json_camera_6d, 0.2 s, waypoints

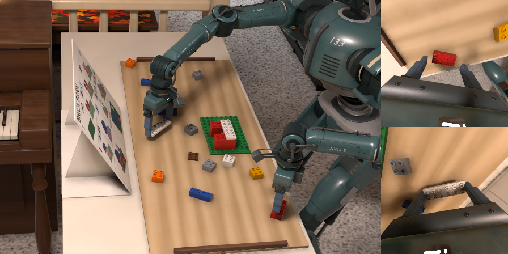R -100 -6 1933, -9 81 58, -58 44 -69, 95. L 246 192 1687, -8 80 60, 35 -54 77, 80. Base. Camera 1189, 9 -80 -59
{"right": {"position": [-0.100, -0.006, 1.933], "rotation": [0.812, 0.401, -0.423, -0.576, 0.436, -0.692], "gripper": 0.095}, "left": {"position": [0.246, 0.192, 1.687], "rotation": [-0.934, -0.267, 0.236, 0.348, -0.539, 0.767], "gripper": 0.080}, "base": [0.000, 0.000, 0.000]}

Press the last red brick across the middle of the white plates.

{"right": {"position": [-0.052, -0.023, 1.914], "rotation": [0.907, 0.310, -0.284, -0.410, 0.504, -0.760], "gripper": 0.085}, "left": {"position": [0.247, 0.192, 1.687], "rotation": [-0.934, -0.267, 0.236, 0.348, -0.539, 0.768], "gripper": 0.080}, "base": [0.000, 0.000, 0.000]}
